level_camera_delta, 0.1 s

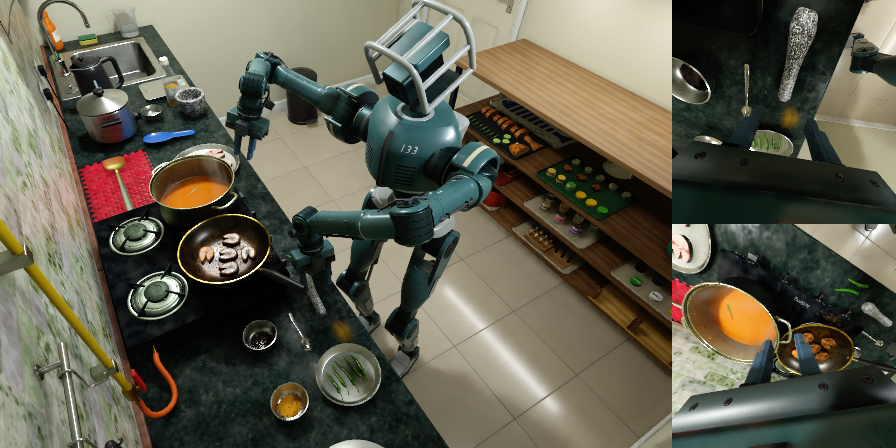R -265 786 1035, -24 96 -12, 92 19 -35, 30. L -48 1010 733, 10 97 -23, 91 1 42, 60. Base. Camera 1992, 0 72 69, 100 0 0

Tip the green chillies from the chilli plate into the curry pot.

R500500500 L500500500 B500500500
